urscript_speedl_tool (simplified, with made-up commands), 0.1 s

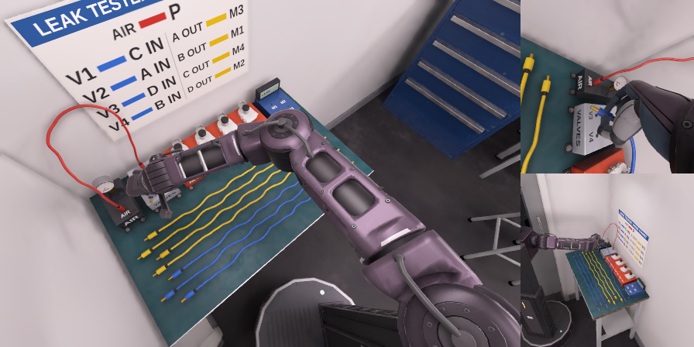R -275 617 245, -1 97 25, -100 0 -2, 1, tips 14 28 90, 15 47 92, 6 37 53, -8 33 49, -16 31 47. Base. Camera 1525, 3 89 45, 100 -4 0

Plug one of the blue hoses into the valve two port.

speedl(in_tool([-0.080, 0.020, 0.025, -0.09, -0.59, -0.27]), a=5)
rq_move(254)
set_thumb([0.000, 0.000, 0.000])
set_index([0.000, 0.000, 0.000])
set_middle([0.000, 0.000, 0.000])
set_ring([0.000, 0.000, 0.000])
set_little([0.000, 0.000, 0.000])
set_base([0.000, 0.000, 0.00])
